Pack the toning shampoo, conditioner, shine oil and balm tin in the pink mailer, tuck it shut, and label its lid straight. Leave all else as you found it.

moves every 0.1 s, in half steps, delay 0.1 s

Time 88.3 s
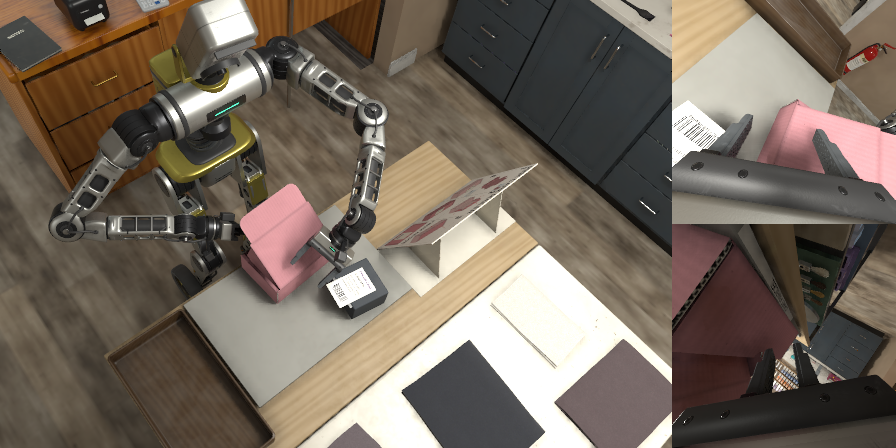C560 R483870457594532514466572561026e361842445 L513850415443573462420461546084e551799507

R532508483 L510498503517474513500
R530502478 L510496503519474514500
R528504478 L512496501519472512500
R521504484 L512498503519472512500
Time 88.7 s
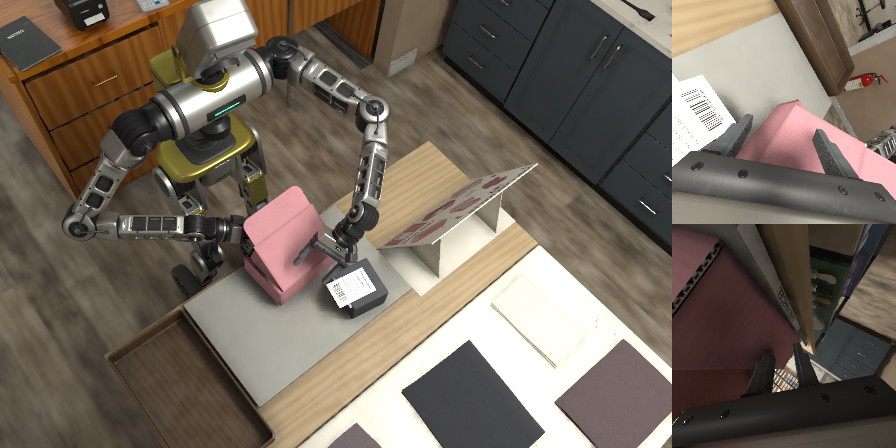C560 R488871454593534512467571562026e365845444 L515850416443572461418449526084e552798508

R511502489 L510500503519472514500
R489498489 L510498503517472513500
R463494483 L510498503517472511500e504480502
R438482473e446434471 L510498503517474511500
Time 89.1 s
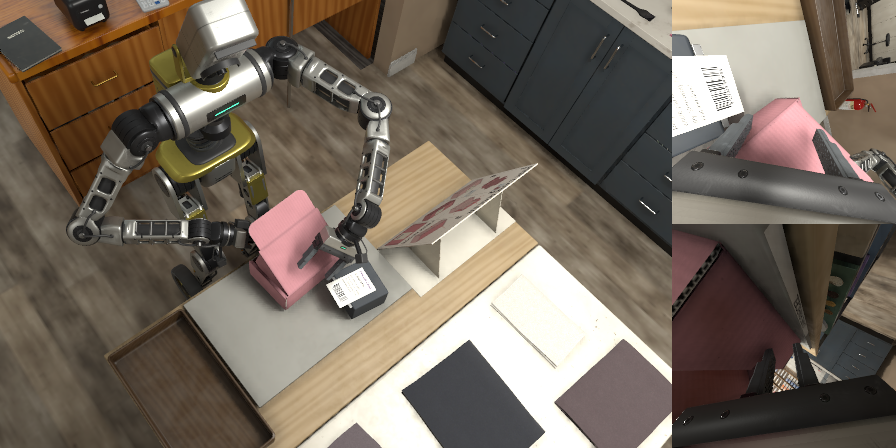C560 R489871451593534511466571562026e365841440 L517849417445573458421439497084e553794510

R423470461 L510498503517476511500
R430462454 L508500503513482509500
R446456451 L504498500508490505500
R460460454500498500500 L502500500504494502500
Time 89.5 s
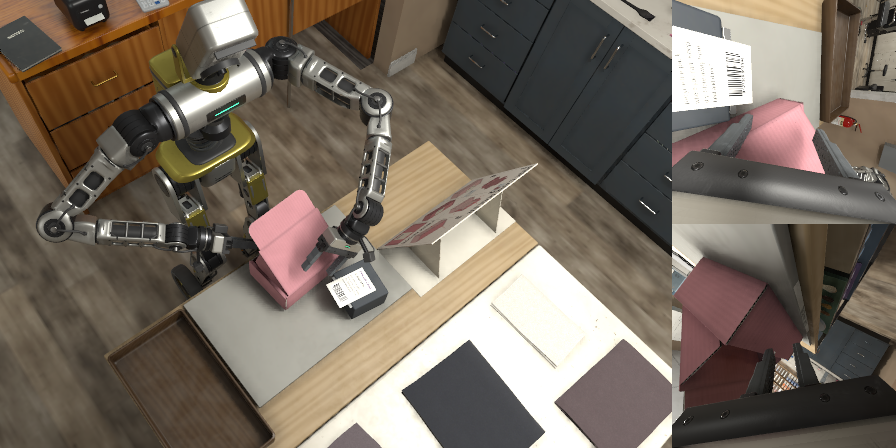C560 R474864442593534511466571562026e354818430 L519849417446573458428434478084e554793510

R471464463
R478468470502498498500 L502500500
R482472476502496498500
R482472476502496498503
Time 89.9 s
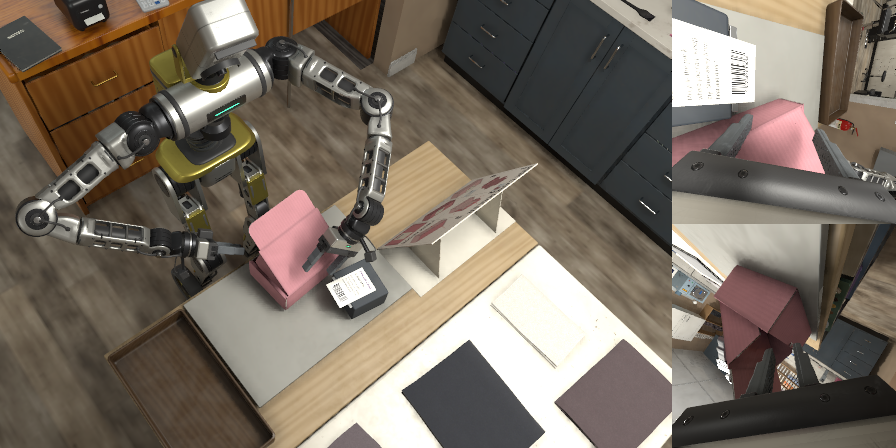C560 R468856434593533513466571562026e353801424 L519849417447573458429434476084e554792511

R488462477506492497500
R494452477508486497500
R502448480508482497504
R513438483513478493500
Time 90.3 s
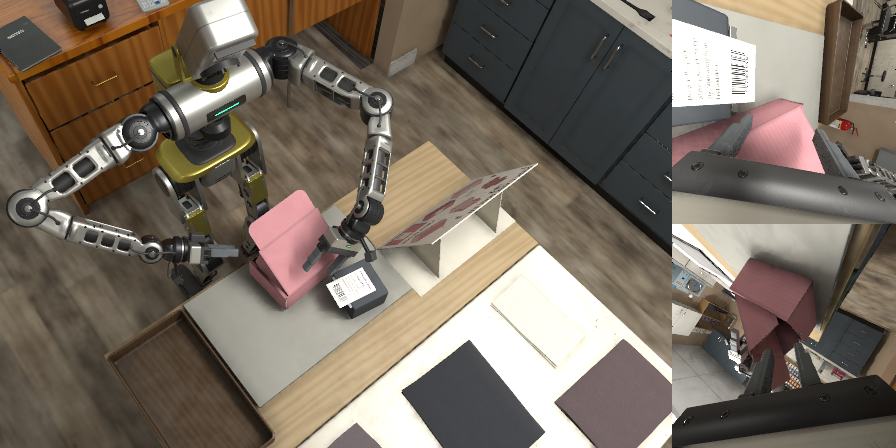C560 R465847429593531522463569561033e352795425 L519849417447573458429434476084e554792511

R521428486517472491503
R525424488519468492500 L500500500
R527424488517468491503
R527426488517470491500
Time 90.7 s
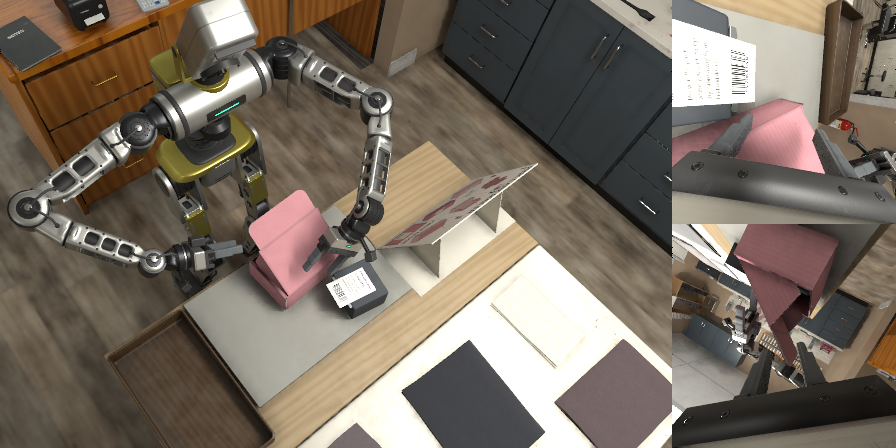C560 R469834426588523541455565561036e355797422 L519849417447573458429434476084e554792511

R523432490515472491500
R517450493511480493500
R510470497506488495500
hold
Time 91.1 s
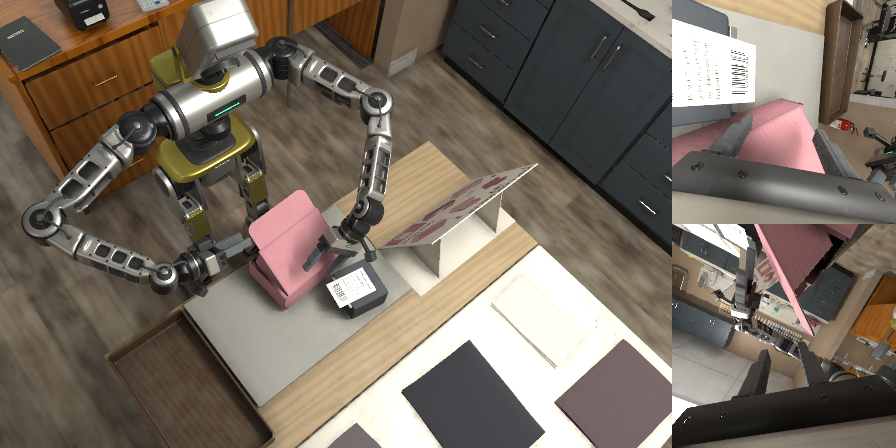C560 R474819424579512561446562557039e365799415 L519849417447573458429434476084e554792511

hold
R500500500
hold
R498502500 L498502500
R496508506496500496500 L494506499498504498500
